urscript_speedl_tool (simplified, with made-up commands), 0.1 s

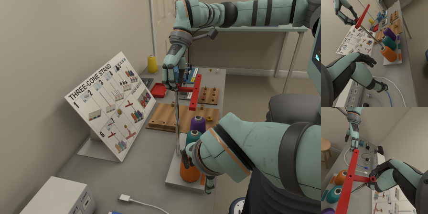R 26 288 535, 7 99 -10, -67 -3 -74, 10, tips 13 27 104, 20 49 105, 5 50 105. L 57 385 301, 0 100 0, 40 0 -92, 62, tips 13 -2 105, 20 -77 106, 5 -76 105. Base. Camera 587, -4 55 83, 100 7 0

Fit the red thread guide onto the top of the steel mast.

right: speedl(in_tool([-0.002, -0.001, 0.039, 0.00, 0.00, 0.00]), a=5)
right: rq_move(255)
right: set_thumb([-0.011, -0.004, 0.009])
right: set_index([0.000, 0.000, 0.000])
right: set_middle([0.000, 0.000, 0.000])
left: speedl(in_tool([0.000, 0.000, 0.000, 0.00, 0.00, 0.00]), a=5)
left: rq_move(58)
left: set_thumb([0.000, 0.000, 0.000])
left: set_index([0.000, 0.000, 0.000])
left: set_middle([0.000, 0.000, 0.000])
set_base([0.000, 0.000, 0.00])
